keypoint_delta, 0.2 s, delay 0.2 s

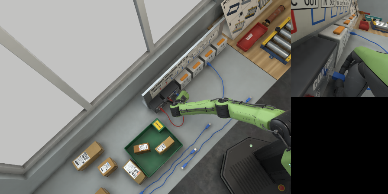R -20 1596 567, -25 91 32, 71 -5 70, 4, tips 18 33 106, 18 59 108, 7 45 64, -10 43 56. Base. Camera 1621, -14 93 33, 99 15 0

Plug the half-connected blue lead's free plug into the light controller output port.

R497499505500501501494501495t503521487i505479485m500500499r500500500 B500500500
